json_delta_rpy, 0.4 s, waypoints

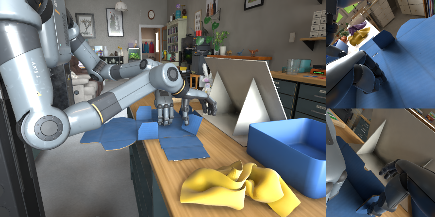R 561 -94 862, 25 8 -96, 93 27 26, 83, tips 17 -3 123, 28 96 125, 6 97 125, -17 96 121. L 448 0 816, 0 -1 -100, 5 100 -1, 0, tips 13 -47 119, 23 -44 121, 6 -54 122, -13 -51 121. Base. Camera 250 -754 1096, 25 93 -27, 96 -27 -1

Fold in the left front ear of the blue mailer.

{"right": {"position": {"x": 5.1, "y": -1.6, "z": -6.2}, "rotation": {"roll": -1.6, "pitch": 5.7, "yaw": -3.6}, "grip": 0.86, "thumb": {"thumb_x": 0.3, "thumb_y": 0.7, "thumb_z": 0.3}, "index": {"index_x": 0.4, "index_y": 0.1, "index_z": 0.0}, "middle": {"middle_x": 0.0, "middle_y": 0.2, "middle_z": 0.0}, "ring": {"ring_x": -0.1, "ring_y": 0.2, "ring_z": 0.0}}, "left": {"position": {"x": 2.5, "y": 4.2, "z": -10.9}, "rotation": {"roll": 0.6, "pitch": 0.3, "yaw": 0.1}, "thumb": {"thumb_x": 8.2, "thumb_y": -24.9, "thumb_z": -14.4}, "index": {"index_x": -1.5, "index_y": 14.8, "index_z": -8.4}, "middle": {"middle_x": 0.0, "middle_y": 7.8, "middle_z": -3.0}, "ring": {"ring_x": 0.5, "ring_y": 0.0, "ring_z": 0.0}}, "base": {"forward": 0.1, "left": 0.0, "turn_left": 0.0}}
